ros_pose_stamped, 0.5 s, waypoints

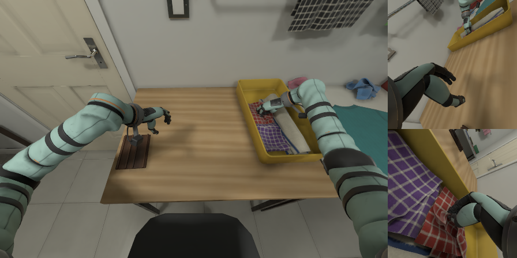R 606 -337 37, 22 -3 -97, 13 99 0, 0, tips 11 43 100, 18 43 103, 3 48 105. L 446 112 153, 10 -9 -99, -77 63 -13, 40, tips 13 -13 104, 18 -66 105, 3 -66 105. Base. Head 0 46. Camera 143 -1 550, 59 0 -81, 0 -100 0
right_pose: {position: {x: 0.6057, y: -0.3370, z: 0.0371}, orientation: {x: 0.066, y: 0.991, z: -0.009, w: 0.112}}
right_gripper: {position: 0.0000}
right_thumb: {thumb_x: 0.0106, thumb_y: 0.0433, thumb_z: 0.0999}
right_index: {index_x: 0.0179, index_y: 0.0425, index_z: 0.1035}
right_middle: {middle_x: 0.0027, middle_y: 0.0481, middle_z: 0.1048}
left_pose: {position: {x: 0.4460, y: 0.1123, z: 0.1533}, orientation: {x: -0.427, y: 0.902, z: -0.061, w: 0.028}}
left_gripper: {position: 0.0399}
left_thumb: {thumb_x: 0.0125, thumb_y: -0.0132, thumb_z: 0.1045}
left_index: {index_x: 0.0180, index_y: -0.0657, index_z: 0.1052}
left_middle: {middle_x: 0.0034, middle_y: -0.0657, middle_z: 0.1052}
base: {forward: 0.0000, left: 0.0000, turn_left: 0.000}
head: {pan: -0.001, tilt: 0.799}

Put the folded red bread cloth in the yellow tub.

right_pose: {position: {x: 0.6062, y: -0.3389, z: 0.0473}, orientation: {x: 0.066, y: 0.991, z: -0.009, w: 0.112}}
right_thumb: {thumb_x: 0.0164, thumb_y: 0.0624, thumb_z: 0.0881}
right_index: {index_x: 0.0161, index_y: 0.0269, index_z: 0.0947}
right_middle: {middle_x: 0.0039, middle_y: 0.0360, middle_z: 0.0988}
left_pose: {position: {x: 0.4459, y: 0.1130, z: 0.1531}, orientation: {x: -0.426, y: 0.902, z: -0.062, w: 0.028}}
left_gripper: {position: 0.0398}
left_thumb: {thumb_x: 0.0125, thumb_y: -0.0130, thumb_z: 0.1045}
left_index: {index_x: 0.0180, index_y: -0.0650, index_z: 0.1052}
left_middle: {middle_x: 0.0033, middle_y: -0.0661, middle_z: 0.1052}
base: {forward: -0.0002, left: 0.0000, turn_left: 0.000}
head: {pan: -0.001, tilt: 0.793}
